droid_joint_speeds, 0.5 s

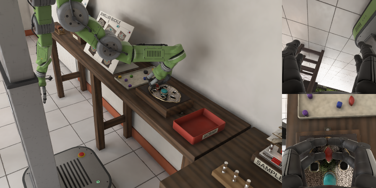R joints 14 0 31 52 68 -112 21, 486 -162 841, 0 53 -85, 100 1 1, 1, tips 18 -12 128, 18 6 127, -18 14 128, -18 -16 128. L joints 90 -3 16 24 134 43 -148, -8 440 592, -34 8 -94, 24 -96 -17, 126, tips 18 74 147, 18 -74 147, -18 -74 147, -18 74 147. Torso joints 829. Base. Camera -211 -1054 1478, 48 70 -53, 83 -55 3

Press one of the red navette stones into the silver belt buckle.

[0.00, 0.03, -0.03, -0.03, -0.02, 0.03, -0.04, 0.99, 0.000, 0.000, 0.000, 0.000, 0.000, 0.000, 0.000, 0.000, 0.000, 0.000, 0.000, 0.000, 0.00, -0.03, 0.02, 0.01, 0.00, 0.01, -0.01, 0.00, 0.000, 0.000, 0.000, 0.000, 0.000, 0.000, 0.000, 0.000, 0.000, 0.000, 0.000, 0.000, -0.001, 0.000, 0.000, 0.000]
